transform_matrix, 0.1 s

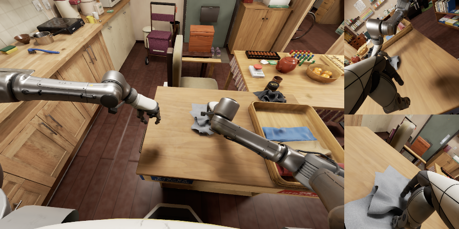R 619 -166 23, 0 0 -100, 100 1 0, 31, tips 13 18 134, 16 84 135, 7 47 80, -11 44 71. L 500 127 123, 0 0 -100, -7 100 0, 18, tips 15 -27 134, 16 -75 136, 7 -46 80, -11 -44 71. Base. Camera 132 6 638, 63 4 -78, 7 -100 0
right matrix: -0.011 1.000 0.005 0.619 1.000 0.011 0.004 -0.166 0.004 0.005 -1.000 0.023; gripper: 0.031; thumb: 0.013 0.018 0.134; index: 0.016 0.084 0.135; middle: 0.007 0.047 0.080; ring: -0.011 0.044 0.071
left matrix: -0.997 -0.071 -0.002 0.500 -0.071 0.997 -0.003 0.127 0.002 -0.003 -1.000 0.123; gripper: 0.018; thumb: 0.015 -0.027 0.134; index: 0.016 -0.075 0.136; middle: 0.007 -0.046 0.080; ring: -0.011 -0.044 0.071
base: 0.000 0.000 0.000

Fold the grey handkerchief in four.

right matrix: -0.002 1.000 0.005 0.620 1.000 0.002 -0.005 -0.166 -0.005 0.005 -1.000 0.034; gripper: 0.032
left matrix: -0.997 -0.071 -0.002 0.500 -0.071 0.997 -0.004 0.127 0.002 -0.004 -1.000 0.123; middle: 0.007 -0.047 0.080
